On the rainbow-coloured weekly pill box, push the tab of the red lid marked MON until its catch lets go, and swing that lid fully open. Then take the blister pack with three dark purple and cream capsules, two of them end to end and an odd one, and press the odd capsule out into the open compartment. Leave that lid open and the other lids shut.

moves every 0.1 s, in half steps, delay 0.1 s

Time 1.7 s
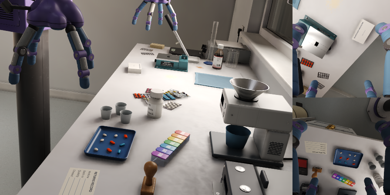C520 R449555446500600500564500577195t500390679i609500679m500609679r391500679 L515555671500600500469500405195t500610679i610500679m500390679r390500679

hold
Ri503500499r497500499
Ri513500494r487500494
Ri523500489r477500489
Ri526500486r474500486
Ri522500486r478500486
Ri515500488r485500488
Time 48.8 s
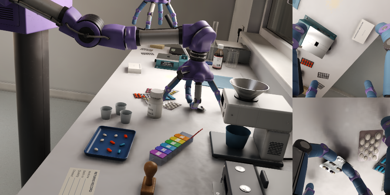C520 R553608538500600500488500599022t500474660i620500675m500516659r371500671 L515555671500600500469500405195t500610679i610500679m500390679r390500679

Rt500498502
Rt500502501
hold
hold
hold
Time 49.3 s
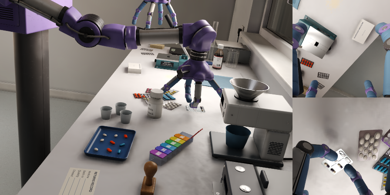C520 R552607538500600500488500599027t500476663i646500658m500523663r354500658 L515555671500600500469500405195t500610679i610500679m500390679r390500679

R501498504500502500500t500498499m500503500
R502496506501504502500t500489501m500515505
R505494507499506503500t500484509m500520513
R505496507499506503500t500485512
R506498509501504502500t500491509
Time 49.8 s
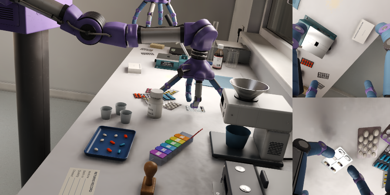C520 R553607539498600500492500600054t500464668i646500658m500538671r354500658 L515555671500600500469500405195t500610679i610500679m500390679r390500679

R503500507501504502500t500495504
R504500505501504502500t500498501
R503502503t500500499
R500506500498502501500t500499500
R500508500
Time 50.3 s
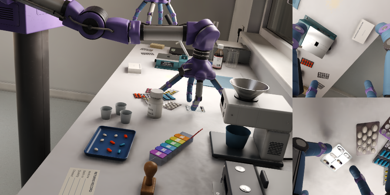C520 R554607540497600500494499600065t500458675i646500658m500543676r354500658 L515555671500600500469500405195t500610679i610500679m500390679r390500679

R500512500
R500516500
R500520500
R500518500
R499518498
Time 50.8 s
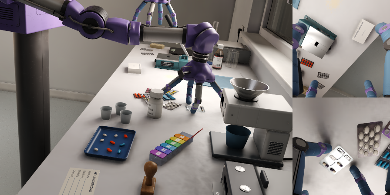C520 R554610540497600500495500600066t500457675i646500658m501543675r354500658 L515555671500600500469500405195t500610679i610500679m500390679r390500679

R497518499m498500501
hold
hold
R497520499t500503496m498494493
R497522499t500509491m499488488
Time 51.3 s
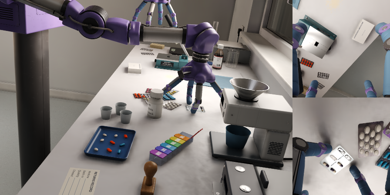C520 R554610540497600500495500600064t500458674i646500658m501542674r354500658 L515555671500600500469500405195t500610679i610500679m500390679r390500679

R496522501t500512492m500494498r501500500
R495518504t500512494i497500503m500484492r505500504
R497514503t500515491i493500506m500476486r508500506
R497514499t500514489i491500508m500475478r508500506
R500512500t500495500i503500497m500509501r496500497
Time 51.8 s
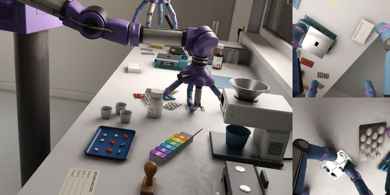C520 R554613540497600500495500600019t500478660i642500662m500517658r358500661 L515555671500600500469500405195t500610679i610500679m500390679r390500679

R498512501t500489505m500518509r494500496
R496510500t500488507i505500496
R496508500t500494504i499500501r498500499
Rt500495503i505500495m500507505r501500500
Rt500495503i504500497m500507505
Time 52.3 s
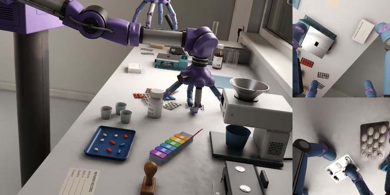C520 R555613540498600499495500600035t500472661i642500661m500526659r354500657 L515555671500600500469500405195t500610679i610500679m500390679r390500679

Rm500508505
Rt500495504m500509506r499500500
hold
Rm501509507
Rm501509507
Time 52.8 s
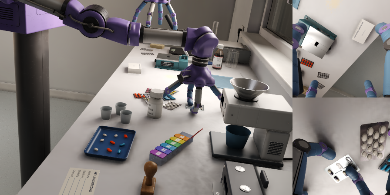C520 R554613540498600500495500600039t500470662i646500658m500528660r353500656 L515555671500600500469500405195t500610679i610500679m500390679r390500679

R496510501m501510507r501500501
R494506502t500496503m501510507
R494500500
R496498500m501508506
R498494501t500501500
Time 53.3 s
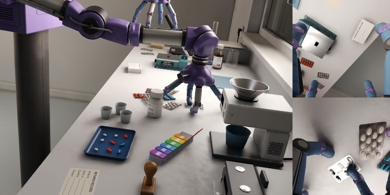C520 R554612540497600500495500600048t500466665i646500657m500533664r354500657 L515555671500600500469500405195t500610679i610500679m500390679r390500679

R498490501t500503498m500504503
R498486501
R500482500t500502498m500497498
R500486500m500494496
R500494500m499494496
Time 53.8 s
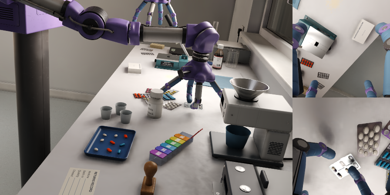C520 R554609540497600500495500600047t500469663i646500657m501536667r354500657 L515555671500600500469500405195t500610679i610500679m500390679r390500679

Rt500500501
Rm500498498
Rt500501500
R504496500501500497500t500496502m500507506
R528484506502502488500t500491509m500511512
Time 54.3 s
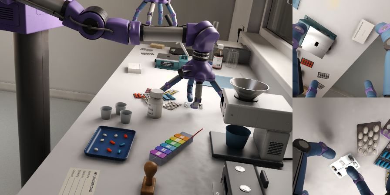C520 R554608540497600500495500600042t500469663i646500657m500531663r354500657 L515555671500600500469500405195t500610679i610500679m500390679r390500679

R554470511500504478500t500488511m500511511
R565462513500504472500
R564464515500504472500t500494505m500502502
R564466515501504470500t500499502
R562470516501504470500t500501500
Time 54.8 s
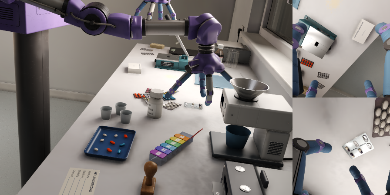C520 R571599543520598500499500600068t500456676i646500657m500543675r354500657 L515555671500600500469500405195t500610679i610500679m500390679r390500679

R558478516501504470500t500501499
R560478515501504470500
R558484516501504470500
R551486514500504472500
R532492509500504483500
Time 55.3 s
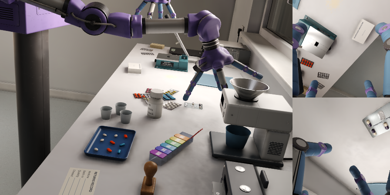C520 R585594547542591499502500600066t500457675i646500657m500543675r354500657 L515555671500600500469500405195t500610679i610500679m500390679r390500679

hold
hold
hold
hold
R500512500
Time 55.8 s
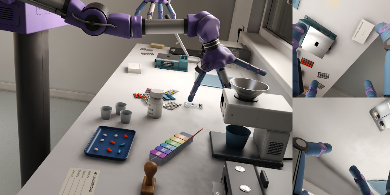C520 R588593547546589498504500600066t500457675i646500657m500543675r354500657 L515555671500600500469500405195t500610679i610500679m500390679r390500679

R500522500
R500522500
R500514500
R501506493499498498500
R502500482500496496500
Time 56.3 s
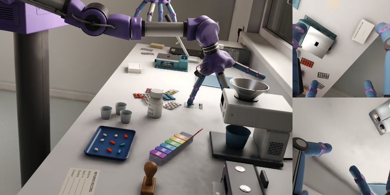C520 R588597547546589499503500600066t500457675i646500657m500543675r354500657 L515555671500600500469500405195t500610679i610500679m500390679r390500679

R503500471500494496500
R505498464500494496500
R507498458500492494500i499499501
R505498459500492494500
R504498462500494494500
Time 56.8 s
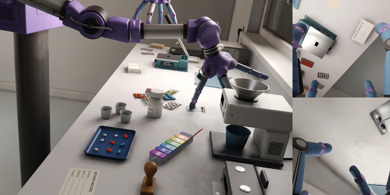C520 R589596539549587501498500600066t500457675i647501656m500543675r354500657 L515555671500600500469500405195t500610679i610500679m500390679r390500679

R506498467500494494500i498499502
R505498474500494496500i498499502
R504498483500496496500
R501490493i498499502
R497480499500500500500
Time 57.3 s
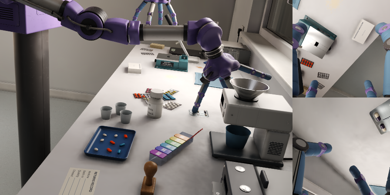C520 R590595533551586504494500600066t500457675i646500657m500543675r354500657 L515555671500600500469500405195t500610679i610500679m500390679r390500679

R478482498500504511500
R456492498500506522500i500500499
R444508499500506528500i501501499
R441518498499506530500
R438528497500506532500
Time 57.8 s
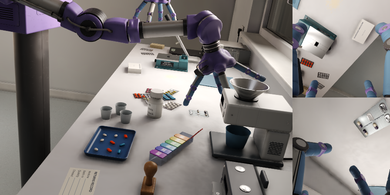C520 R580594532538592502498499600066t500457675i645500658m500543675r354500657 L515555671500600500469500405195t500610679i610500679m500390679r390500679

R435532498500506532500
R432536497500506532500
R430538498500508532500
R428538497500508532500
R432536497499506530500
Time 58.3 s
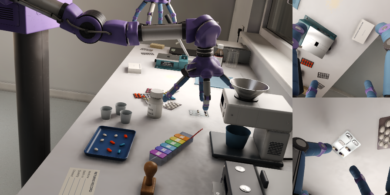C520 R562603531512599500505499600066t500457675i646500657m500543675r354500657 L515555671500600500469500405195t500610679i610500679m500390679r390500679

R456524498499504520500
R482510498
R496500500
hold
hold
